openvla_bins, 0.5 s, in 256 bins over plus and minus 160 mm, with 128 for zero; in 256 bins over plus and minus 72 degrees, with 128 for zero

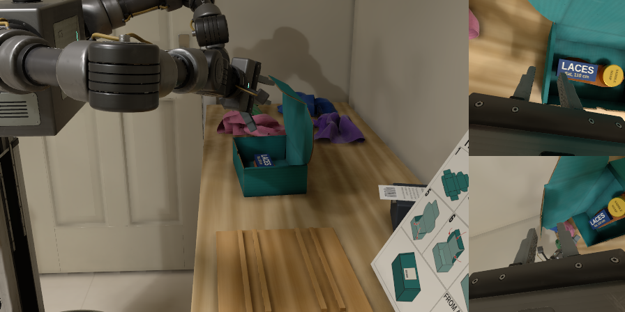R 74 -146 1217, 60 5 80, -19 98 7, 34. L 48 -89 1503, 47 82 32, 4 34 -94, 38. Base. Camera 538, -1 -94 -34

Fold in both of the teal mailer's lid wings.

143 128 101 83 110 110 78 130 45 141 132 170 157 78 128 128 128
